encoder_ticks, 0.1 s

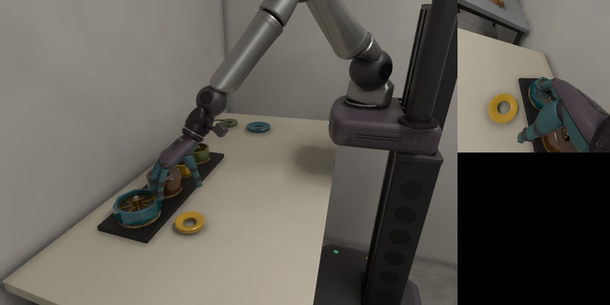R joints -46 48 -4 89 49 8 -52, 485 440 90, 0 0 -100, 64 77 0, 90, tips 15 -6 125, 21 99 125, 4 99 125, -12 99 121, -27 96 106. Torso joints 728. Base. Camera 111 988 490, 35 -83 -42, -93 -37 -5
1524,2598,2005,3063,2608,2141,1451,90,15,-6,125,21,99,125,4,99,125,-12,99,121,-27,96,106,728,0,0,2048

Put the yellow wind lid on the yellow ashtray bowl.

1515,2639,2066,3068,2605,2074,1441,90,15,-6,125,21,99,125,4,99,125,-12,99,121,-27,99,105,728,0,0,2048
